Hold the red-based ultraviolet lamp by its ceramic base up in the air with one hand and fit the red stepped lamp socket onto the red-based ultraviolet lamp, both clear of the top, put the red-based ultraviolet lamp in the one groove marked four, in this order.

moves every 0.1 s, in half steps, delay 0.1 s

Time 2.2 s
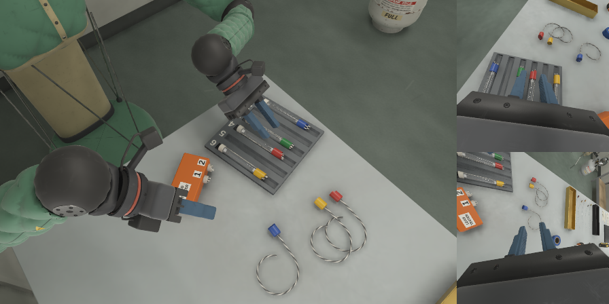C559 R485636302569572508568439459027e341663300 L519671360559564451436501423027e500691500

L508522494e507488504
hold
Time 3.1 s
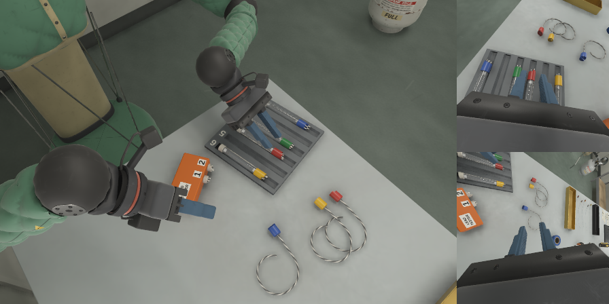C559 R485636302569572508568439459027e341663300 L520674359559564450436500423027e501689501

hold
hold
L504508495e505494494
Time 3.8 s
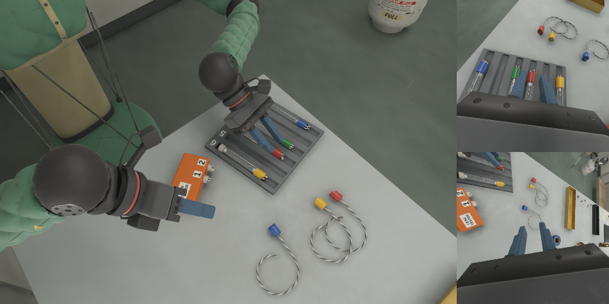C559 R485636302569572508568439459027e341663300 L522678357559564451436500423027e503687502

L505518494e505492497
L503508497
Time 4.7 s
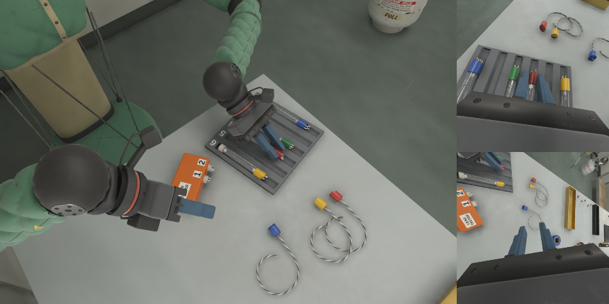C559 R485636302569572508568439459027e341663300 L523682356559564451437500423017e504685503

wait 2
L497478500
L497454500
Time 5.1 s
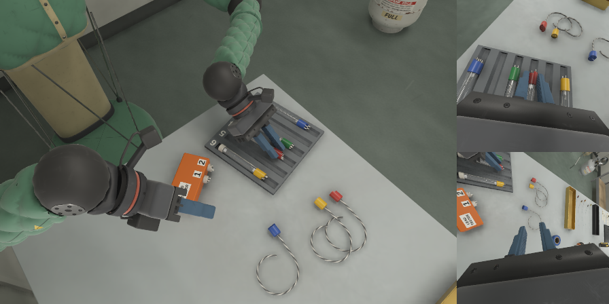C559 R485636303569572508568439459027e341663300 L523682356559564451437500423017e504684502

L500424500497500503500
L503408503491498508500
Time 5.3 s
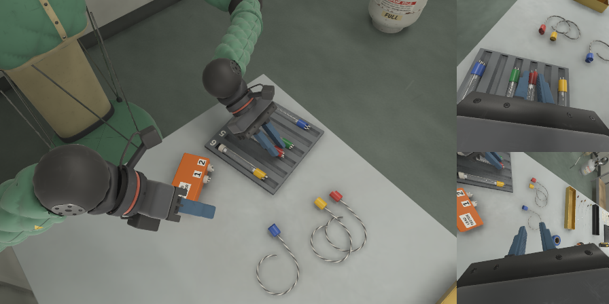C559 R485636303569572508568439459027e341663300 L523677356559564451436499423017e506682501

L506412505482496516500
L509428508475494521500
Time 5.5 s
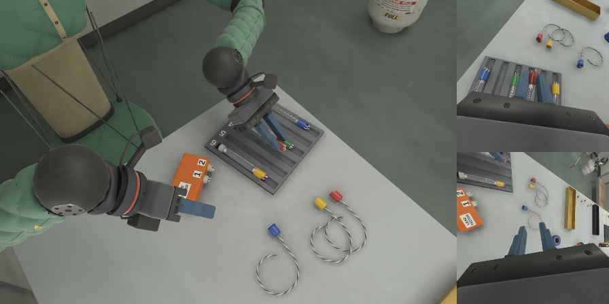C559 R485636302569572508568439459027e341663300 L524667356557564449437493422017e507680500

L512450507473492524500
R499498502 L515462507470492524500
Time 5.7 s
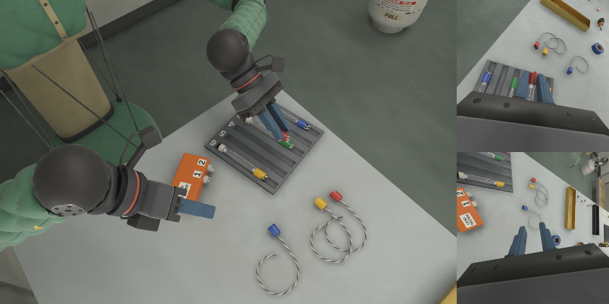C559 R485636303569572508568439459027e341663300 L525660357553564444440481422017e506681501

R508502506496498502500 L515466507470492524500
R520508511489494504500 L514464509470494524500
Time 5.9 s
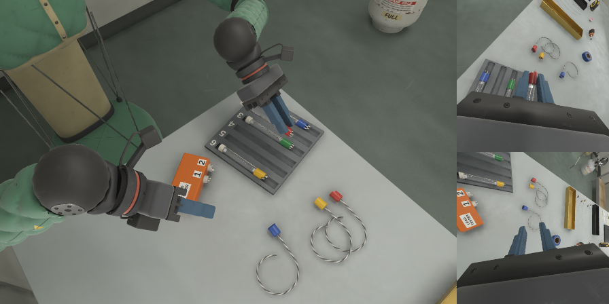C559 R485636303569572508568439459027e341663300 L527657358548562439445467423017e505683502

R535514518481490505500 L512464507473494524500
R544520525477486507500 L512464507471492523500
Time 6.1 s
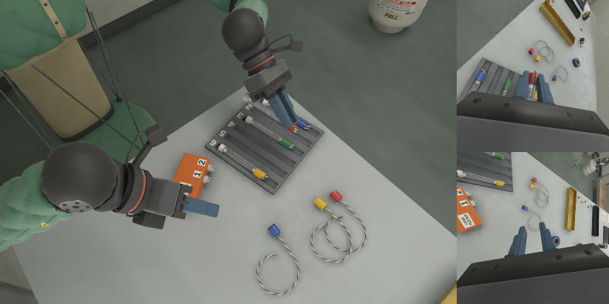C559 R488637304567574506570439464027e344661300 L529654359544560433450455426017e504685504

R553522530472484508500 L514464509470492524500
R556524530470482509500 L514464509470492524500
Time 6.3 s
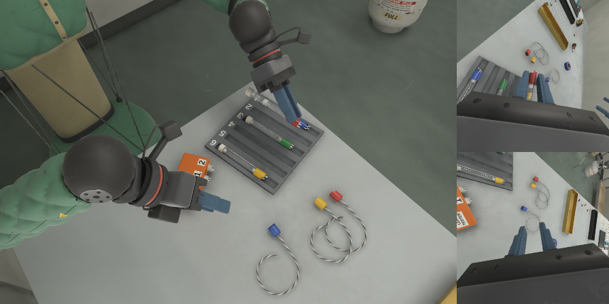C559 R494640307565576503574438474027e350659301 L530650359541557429457443430017e502688504

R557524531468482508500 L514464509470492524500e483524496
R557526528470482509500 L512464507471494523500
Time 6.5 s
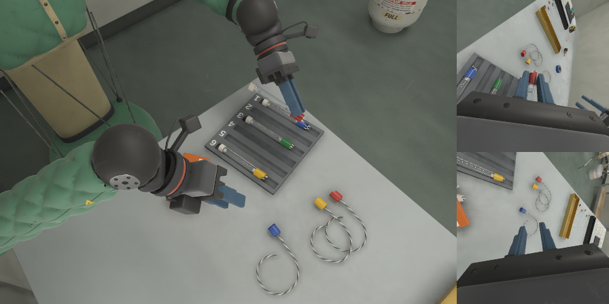C559 R500643310562578498578438486027e355657303 L532647360538553424465432436017e500690505

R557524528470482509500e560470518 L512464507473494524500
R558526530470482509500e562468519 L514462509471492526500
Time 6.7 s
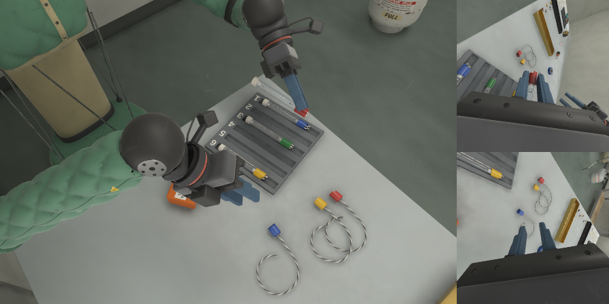C559 R507646312559580493580440498027e361653304 L534644361535548419473423442017e498693504

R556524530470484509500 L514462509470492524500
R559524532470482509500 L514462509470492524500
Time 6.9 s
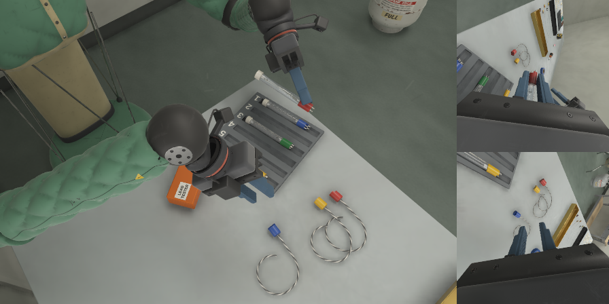C559 R513649315557581488582444510027e367650306 L536640362533543416483415450017e495696503

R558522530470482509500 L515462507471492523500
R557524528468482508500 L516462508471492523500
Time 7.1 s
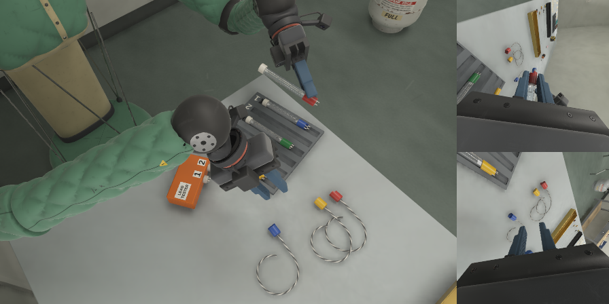C559 R520652318555582483583448521027e373648308 L537636363531537413492409459017e493699501

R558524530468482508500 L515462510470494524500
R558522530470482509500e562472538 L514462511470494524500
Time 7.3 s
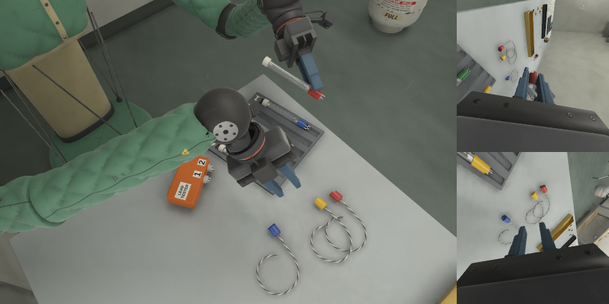C559 R526655321554581477583454532027e379645311 L539633364531530410501405468017e490702499

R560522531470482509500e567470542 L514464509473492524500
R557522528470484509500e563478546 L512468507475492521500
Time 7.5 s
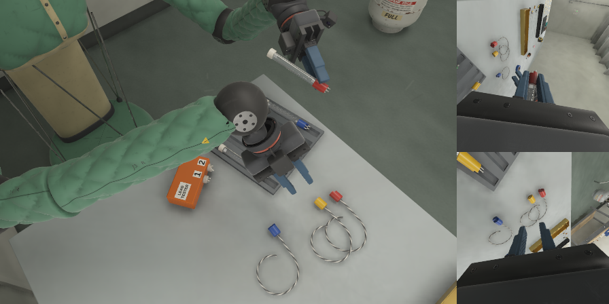C559 R533658324552580472582461542027e385641315 L541629365530524408511403479017e487705496

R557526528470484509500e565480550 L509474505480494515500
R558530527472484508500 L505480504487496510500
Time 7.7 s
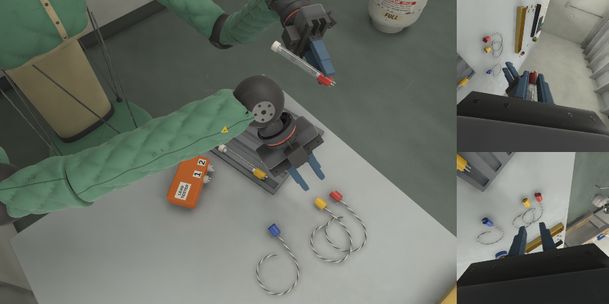C559 R539661327551579466581469551027e391639319 L543626366531518407519403487017e484707493

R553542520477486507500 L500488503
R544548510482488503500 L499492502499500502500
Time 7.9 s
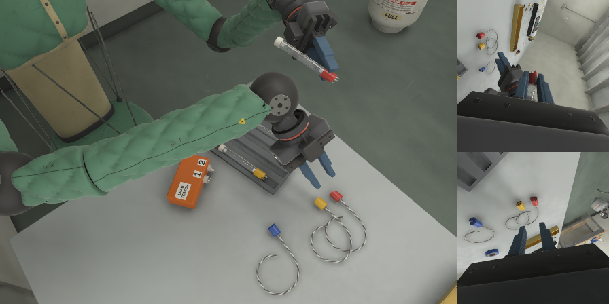C559 R544664329551578462579476557027e394638321 L544625366532516406521403491017e484708492

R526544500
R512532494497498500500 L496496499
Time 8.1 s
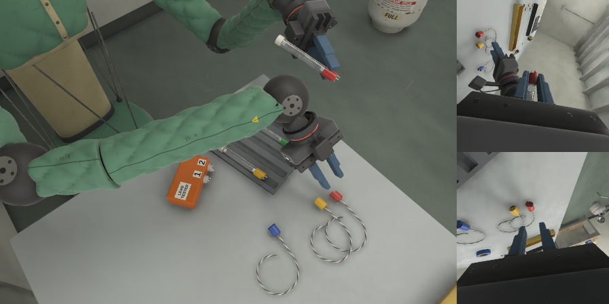C559 R551670330551576459576482562027e399640326 L544625366532516406522403491017e484707492

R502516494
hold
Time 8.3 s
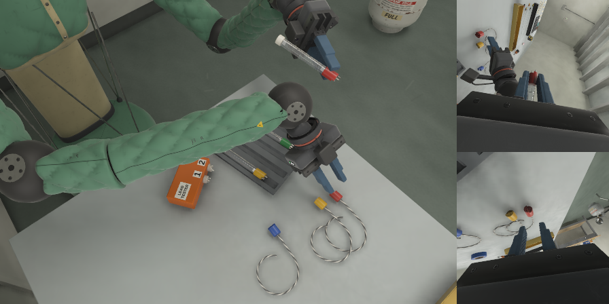C559 R551673329551576459576483562027e399640327 L544625366531516406522403491017e484707492

hold
hold
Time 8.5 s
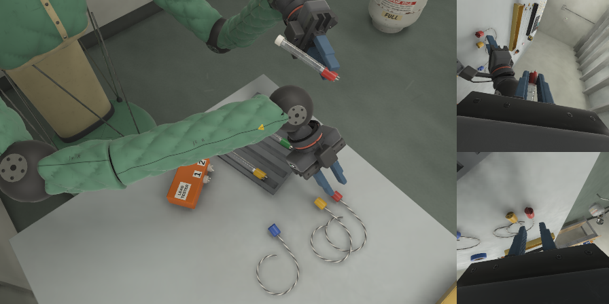C559 R552674329551576459576483562027e399641327 L544625366532516406522403491017e484708492

R501510498
R507524495e515506520
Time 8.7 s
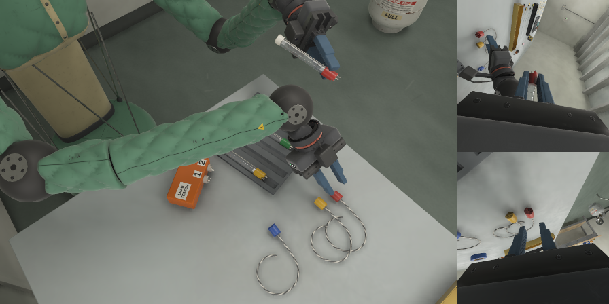C559 R552675329551576459576483562027e399641328 L544625366532516406522403491017e484708492

R508532494
R508530494 L497496500
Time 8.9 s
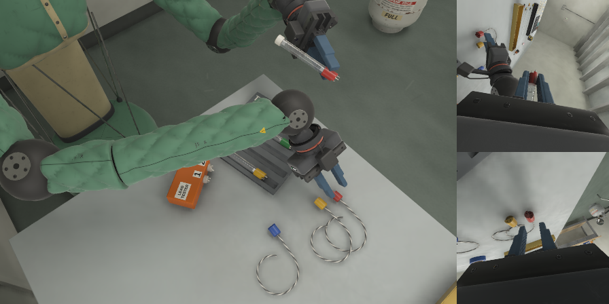C559 R553679328551576459576483562027e400641328 L544625366532516406522403491017e484707492

R505526494500498500500
R502520494
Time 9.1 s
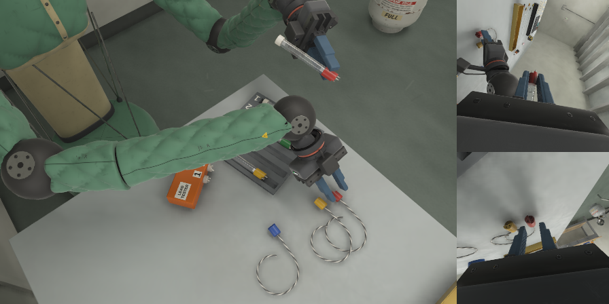C559 R554682328551576459576483563027e401643330 L544625366531516406522403491017e484708492

R500508497
hold
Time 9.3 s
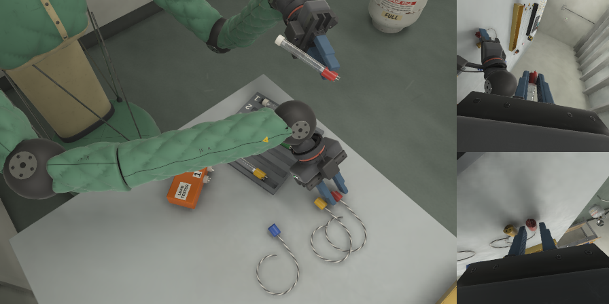C559 R555684327551576459576483563027e401644330 L544625366531516406522403491017e484708492

hold
hold
hold
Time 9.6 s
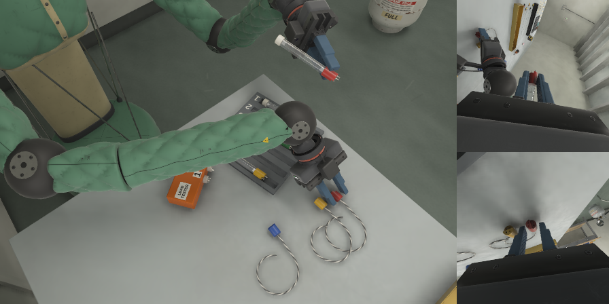C559 R555684327551576459576483563027e401644330 L544625366532516406522403491017e484708492

hold
R498498499
R497498497500500500473
hold
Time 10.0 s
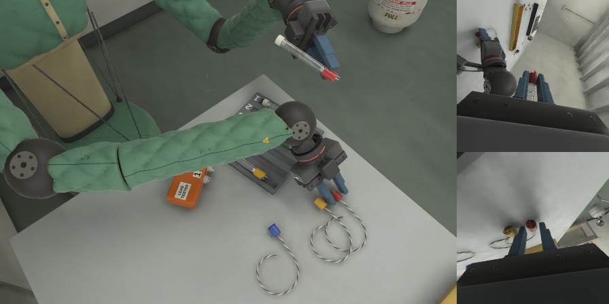C559 R555684327551576459576483563027e401644330 L544625366532516406522403491017e484708492

R497496500
hold
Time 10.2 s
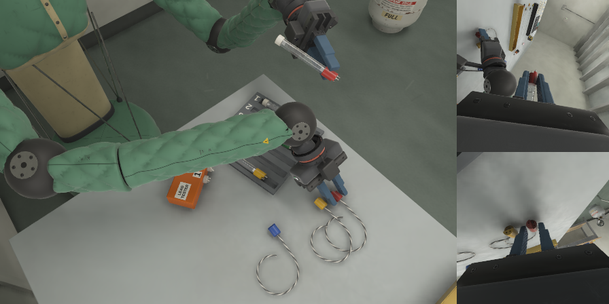C559 R555684327551576459576483563019e401644330 L544625366532516406522403491017e484708492

hold
hold
R495480491 L491498498496500502500
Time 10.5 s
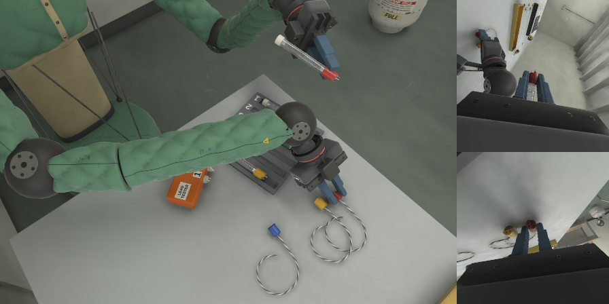C559 R555684327551576459576483563018e401644330 L544625366532516406522403491017e484708492

R494462479 L485498496492500504500
R490438461 L477500494488500508500
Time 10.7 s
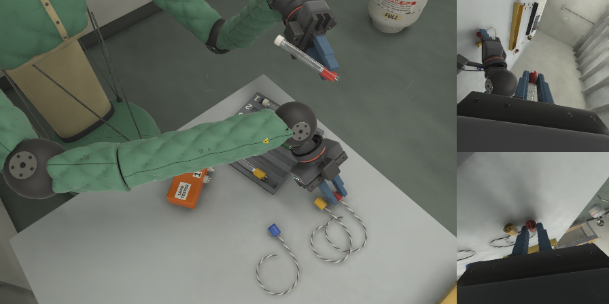C559 R554681325551576459576483563018e400642329 L543625366531514406524403494017e482709491

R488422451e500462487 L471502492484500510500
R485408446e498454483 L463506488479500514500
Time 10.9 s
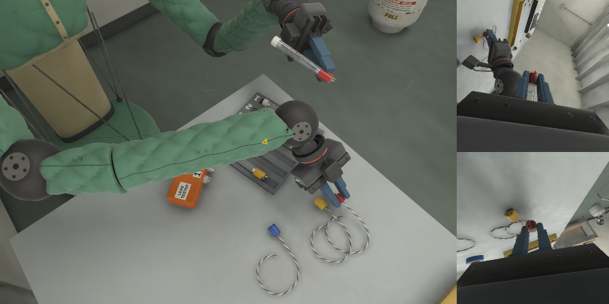C559 R553673320551576459576483563018e399638326 L540626365531510405528404499017e478712489

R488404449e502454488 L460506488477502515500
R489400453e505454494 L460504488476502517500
